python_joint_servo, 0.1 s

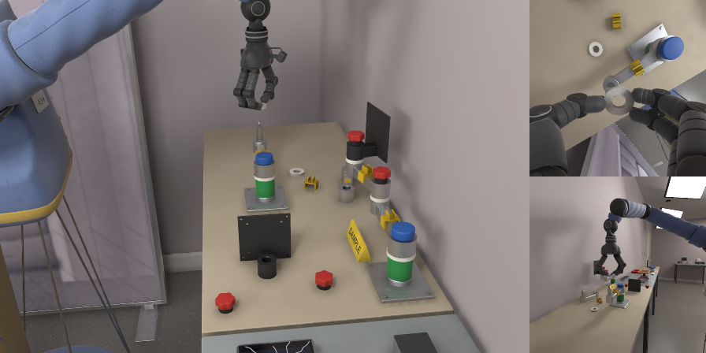R joints 122 11 -111 103 -71 27 -47, 695 79 221, -1 -3 -100, -68 -73 2, 33, tips 0 -28 158, 15 27 160, -15 27 160. Torso joints 651. Base. Camera 447 -1354 712, 16 88 -44, 98 -19 -3
arm.servo_j([2.124, 0.197, -1.933, 1.795, -1.240, 0.478, -0.817])
arm.gripper.move(0.033)
arm.move_thumb(0.000, -0.028, 0.158)
arm.move_index(0.015, 0.027, 0.160)
arm.move_middle(-0.015, 0.027, 0.160)
torso.move(0.651)
base.move(0.000, 0.000, 0.000)

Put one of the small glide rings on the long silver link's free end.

arm.servo_j([2.088, 0.167, -1.934, 1.777, -1.224, 0.444, -0.799])
arm.gripper.move(0.018)
arm.move_thumb(0.000, -0.021, 0.155)
arm.move_index(0.015, 0.021, 0.158)
arm.move_middle(-0.015, 0.021, 0.158)
